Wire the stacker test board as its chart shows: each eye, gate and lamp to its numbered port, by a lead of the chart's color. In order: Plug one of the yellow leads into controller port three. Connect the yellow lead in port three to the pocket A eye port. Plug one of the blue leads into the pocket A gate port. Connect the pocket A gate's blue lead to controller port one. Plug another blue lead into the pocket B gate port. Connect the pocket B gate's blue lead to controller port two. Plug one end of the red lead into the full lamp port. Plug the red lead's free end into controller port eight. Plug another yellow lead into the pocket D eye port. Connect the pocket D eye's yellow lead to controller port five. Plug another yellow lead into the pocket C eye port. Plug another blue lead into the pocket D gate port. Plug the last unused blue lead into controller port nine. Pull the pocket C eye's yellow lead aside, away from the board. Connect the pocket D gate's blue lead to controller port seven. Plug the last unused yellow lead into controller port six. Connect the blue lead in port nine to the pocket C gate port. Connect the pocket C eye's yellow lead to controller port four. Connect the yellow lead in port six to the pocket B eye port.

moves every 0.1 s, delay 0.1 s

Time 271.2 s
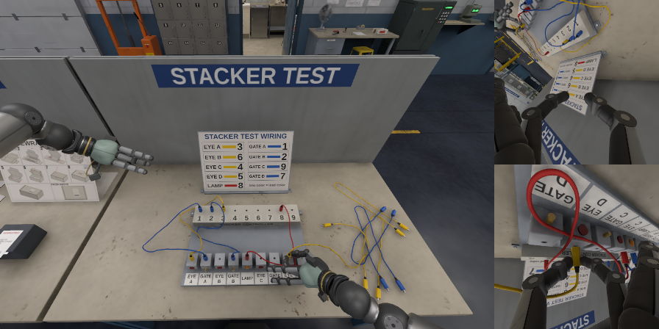C545 R543678313453561564419500441008t500486645i523593637m500512647r477592638e636606223 L417619372573565522438549562023t500521645i523398629m500481647r477401633e374563281 E500545

R501511500500500500500i500493504r500495503
R501510499i500493504r500495503
Ri500493504r500496502
R500509499i500494503r500497502
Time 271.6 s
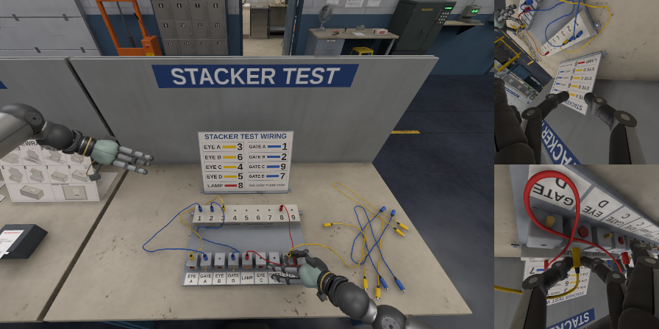C545 R543679314453559565419500441008t500487644i523583643m500512646r477586642e635607224 L416619372573565522438549562023t500521645i523398629m500481647r477401633e374563282 E500545

hold
Rr500497501
Rr500499500
hold
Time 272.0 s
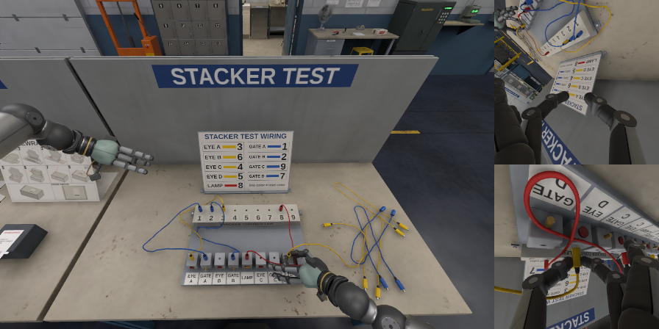C545 R543679314453559565419500441008t500487644i523578645m500512646r477582643e635607224 L417619373573565522438549562023t500521645i523398629m500481647r477401633e374563282 E500545

Rr500498501
hold
R500510499
R501512499500500500500
hold
R501512498
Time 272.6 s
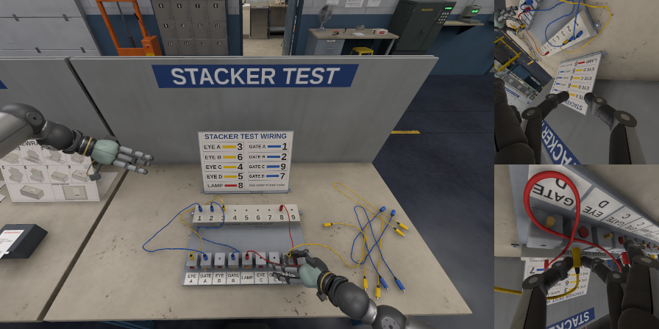C545 R543679314452558566419500441008t500487644i523578645m500512646r477581644e635607223 L417619373573565522438549562023t500521645i523398629m500481647r477401633e374563282 E500545

hold
hold
hold
hold
hold
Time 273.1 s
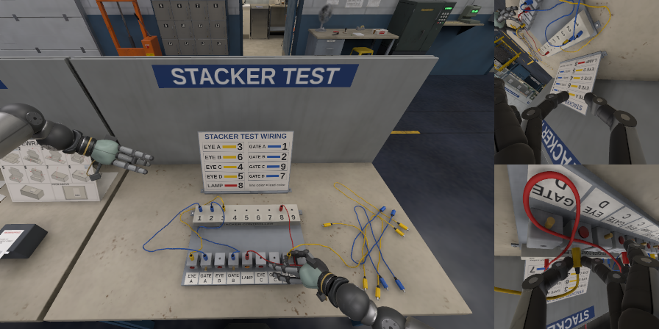C545 R543679314452558566419500441008t500487644i523578645m500512646r477580644e635607223 L417619373573565522438549562023t500521645i523398629m500481647r477401633e374563282 E500545

R500506499t500512495m500480491
R500500499t500501500m500499500
R500500500499500500500t500499500m500501500
R500500500
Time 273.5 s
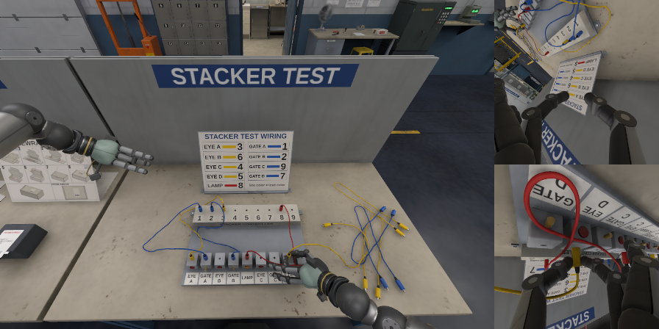C545 R543678313453559565419500441009t500486644i523578645m500513647r477580644e635606223 L417619373573565522438549562023t500521645i523398629m500481647r477401633e374563282 E500545

Rt500499500
R500499499m500500499
Rt500495500i500502499m500504500r500501499
R501499498t500493500i500513493m500506500r500511493
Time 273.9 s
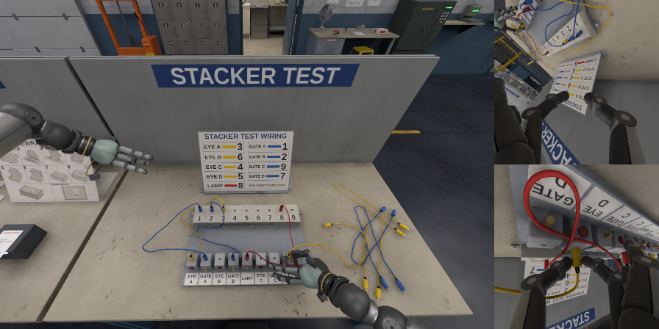C545 R543678313452559565419500441013t500484645i523578645m500515647r477580644e635606223 L416619372573565522438549562023t500521645i523398629m500481647r477401633e374563281 E500545

R507498491497500497500t500493500i500516491m500505500r500514492
R513496482493500495500t500497500i500516490m500502500r500516490
R516491478489500493500i500513491r500512491
R515485479487500491500i500510492
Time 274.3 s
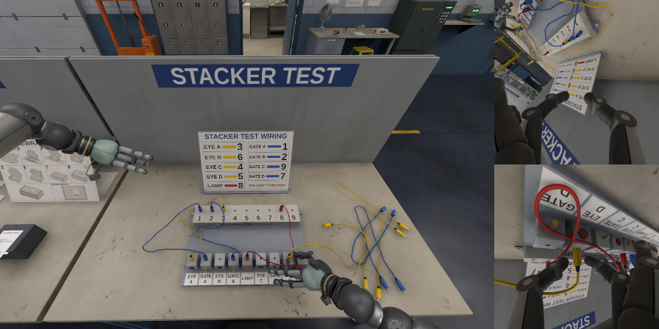C545 R545678309455564562419500441024t500478645i523592638m500520647r477594637e638602223 L417619372573565522438549562023t500521645i523398629m500481647r477401633e374563281 E500545

R511479488487500491500
R507475501488500493500r500507494
R506472520494499498500i500504497r500508493
R508469535500498503500r500507494
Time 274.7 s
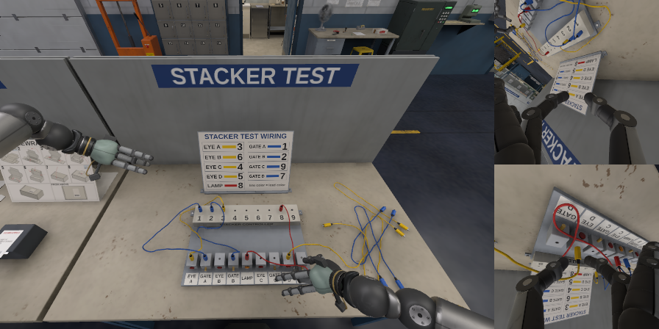C545 R551668305464580548419499441024t500478645i523599632m500520647r477598633e645591234 L416619372573565522438549562023t500521645i523398629m500481647r477401633e374563281 E500545

R507464533503496508500r500502498
R507457526504496510500i500501499
R506452518504496510500
R504451514504496510500
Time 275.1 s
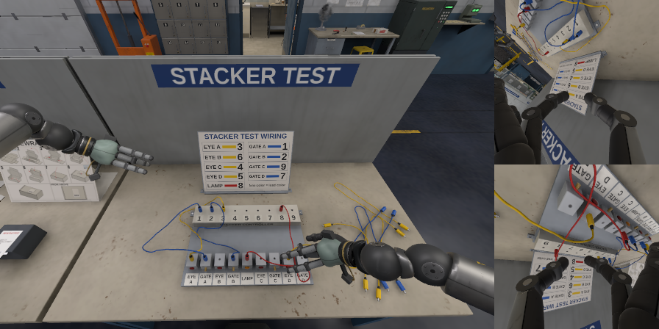C545 R553654317455574549422494437024t500478645i523603629m500520647r477602630e648581238 L416619372573565522438549562023t500521645i523398629m500481647r477401633e374563280 E500545

R505453516504496510500
R506460518504496509500
R507471519504497507500
R506485516502498504500
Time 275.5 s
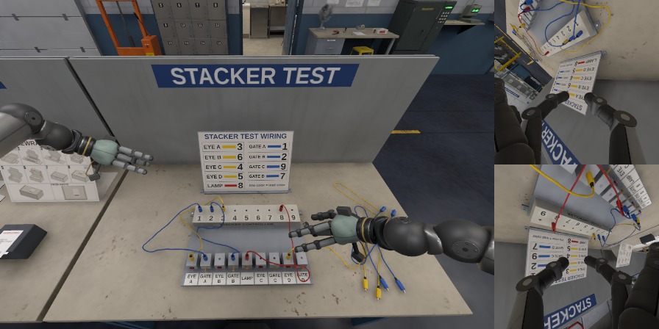C545 R556633326441563550428486432024t500478645i523603629m500520647r477602630e652561241 L416619372573565522438549562023t500521645i523398629m500481647r477401633e374563281 E500545

R504493509501499502500
hold
R501499499
hold
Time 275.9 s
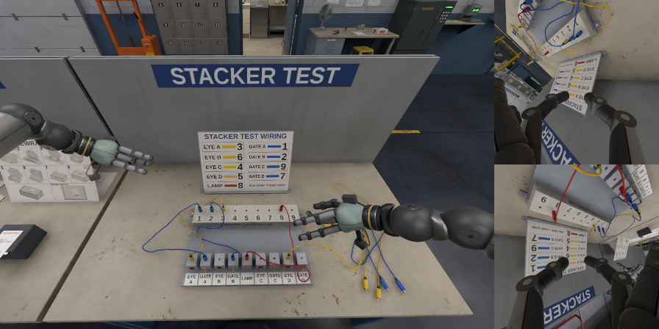C545 R557631329439561550429485431024t500478645i523603629m500520647r477602630e652561241 L416619372573565522438549562023t500521645i523398629m500481647r477401633e374563281 E500545

B500499500
B500492500
B500479500
B500465499
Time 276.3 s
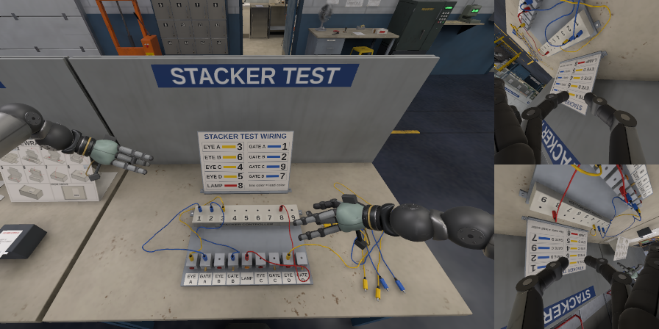C545 R557631329439561550429486431024t500478645i523603629m500520647r477602630e653562241 L417620372573564522439549562023t500521645i523398629m500481647r477401633e375563281 E500545

R508501498 B500453499
B499445499
B499442499
B500445499
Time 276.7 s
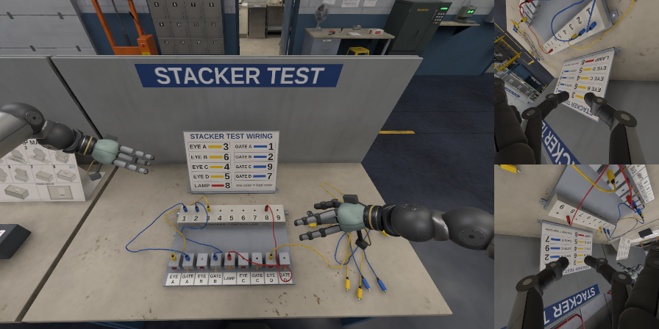C545 R558631329439561550429485431024t500478645i523603629m500520647r477602630e655561241 L417619372573565522438549562023t500521645i523398629m500481647r477401633e377563281 E500545

B500450499
B500460500
B500474500
B500488500
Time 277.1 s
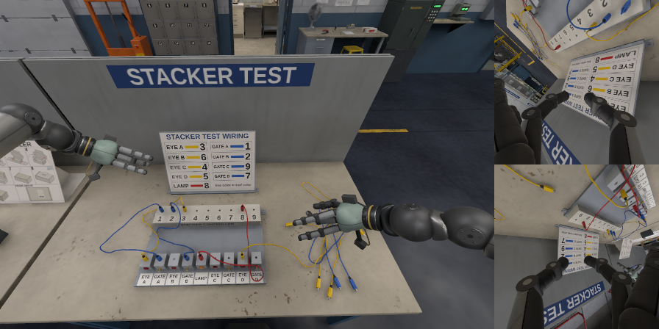C545 R556631329439561550429485431024t500478645i523603629m500520647r477602630e651562241 L416619372573565522438549562023t500521645i523398629m500481647r477401633e373563281 E500545

hold
hold
R497504501496502502500 B500499500
R501510504492504504500
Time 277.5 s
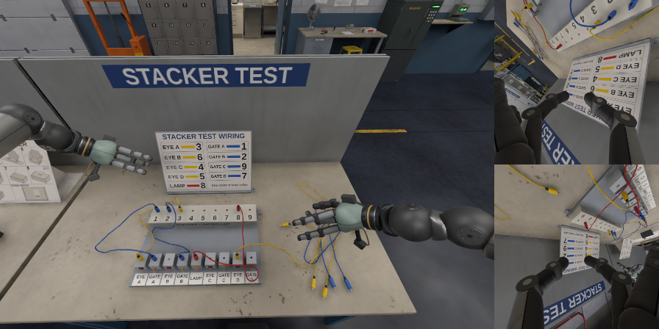C545 R556631329439561550429485431024t500478645i523603629m500520647r477602630e652562241 L416619372573565522438549562023t500521645i523398629m500481647r477401633e374563281 E500545

R503513506489506506500
R503513506487507507500
R499513505485508507500
R496512505484508506500
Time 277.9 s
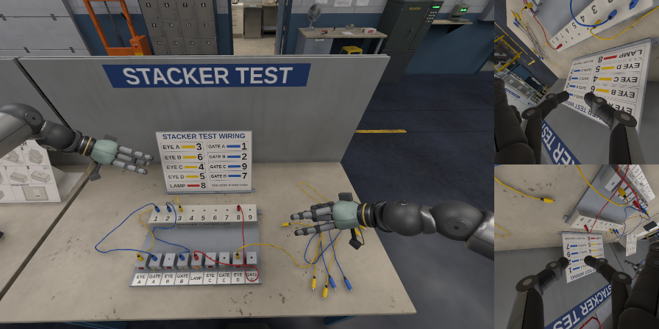C545 R556636332437564545426469440024t500478645i523603629m500520647r477602630e649574242 L416619372573565522438549562023t500521645i523398629m500481647r477401633e373563281 E500545

R496512505484509506500
R497512505484509506500
R499513505484509505500
R499513505485509505500
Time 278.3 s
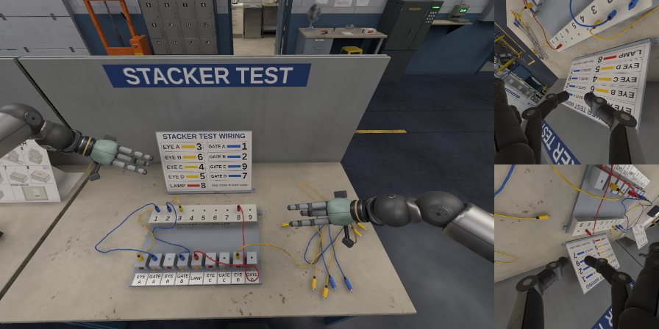C545 R555642335436568536423448462024t500478645i523603629m500520647r477602630e645587248 L417619372573565522438549562023t500521645i523398629m500481647r477401633e374563281 E500545

R499513505485509505500
R499513505484509505500
R498512505484509504500
R497512505485509503500
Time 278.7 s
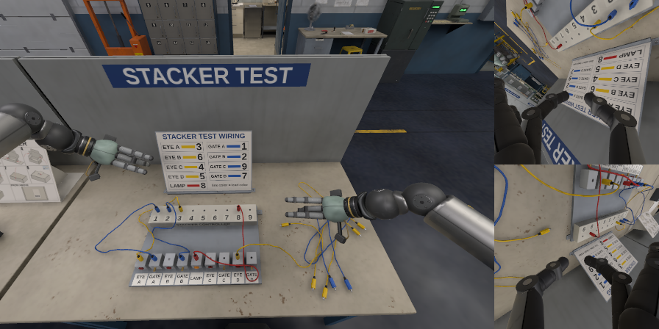C545 R554648338435571528424436487024t500478645i523603629m500520647r477602630e640594254 L416619372573565522438549562023t500521645i523398629m500481647r477401633e374563281 E500545

R498512506484510503500
R499512505484510503500
R498512505485510503500
R498513505485510502500
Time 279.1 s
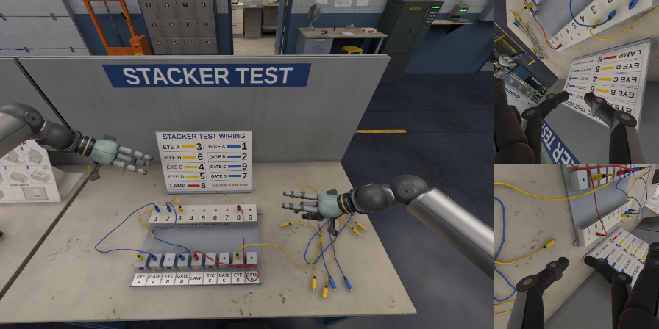C545 R553653340436574521427433510024t500478645i523603629m500520647r477602630e637598259 L416619372573565522438549562023t500521645i523398629m500481647r477401633e374563280 E500545

R498513505485510502500
R498512506485510502500
R498513505484510501500
R498512506484510501500e488501521
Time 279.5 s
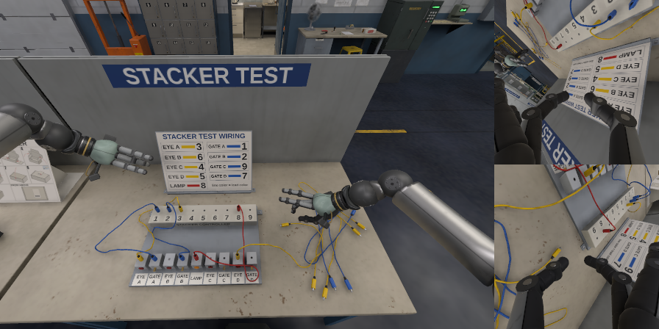C545 R552659343436576514432436537024t500478645i523603629m500520647r477602630e631603266 L416619372573565522438549562023t500521645i523398629m500481647r477401633e374563280 E500545

R498512506485510501500e492494522
R499512506485510500500e493492521
R499512505485510500500e490494521
R498513505485511500500e490493522
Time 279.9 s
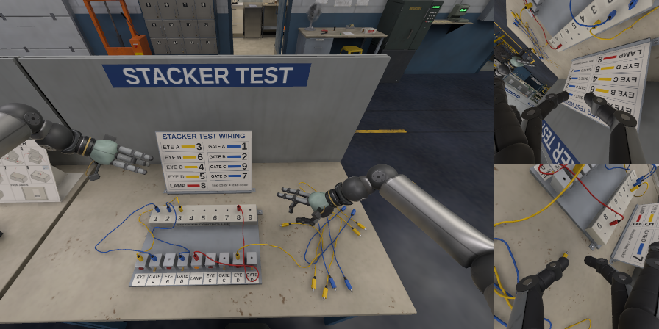C545 R551665346437577504441449563024t500478645i523603629m500520647r477602630e626601276 L416619372573565522438549562023t500521645i523398629m500481647r477401633e374562280 E500545

R498512505485510499500e489492522
R499512506485510498500e486494523
R498512506485511498500e485494522
R498513505485511498500e484495521
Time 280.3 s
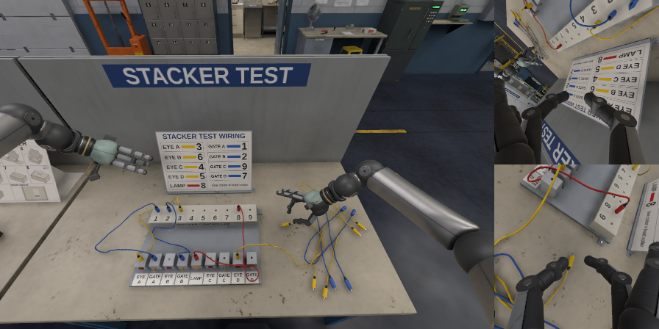C545 R550671348438578495452467581024t500478645i523603629m500520647r477602630e622598285 L416619372573565522438549562023t500521645i523398629m500481647r477401633e374562280 E500545

R498513504485511498500e482494522
R499513504485510498500e479495522
R499513504486510497500e478496522
R498515504487509497500e476497521
